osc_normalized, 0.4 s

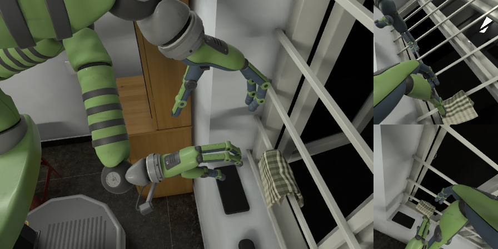R 695 -134 1280, 0 0 -100, 100 0 0, 118, tips 15 -28 141, 23 110 144, 6 110 144. L 734 -152 1084, 89 -1 -46, -46 1 -89, 58, tips 15 -4 146, 23 -77 144, 6 -77 144. Camera 606 -461 1620, 8 65 -76, 99 -15 -3

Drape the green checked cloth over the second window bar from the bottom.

[0.000, 0.000, 0.000, 0.000, 0.000, 0.000, -1.00, 0.000, 0.000, 0.000, 0.000, 0.000, 0.000, 0.000, 0.000, 0.000, -0.028, -0.001, -0.007, 0.000, 0.000, 0.000, 0.02, 0.000, 0.000, 0.000, 0.000, 0.000, 0.000, 0.000, 0.000, 0.000]
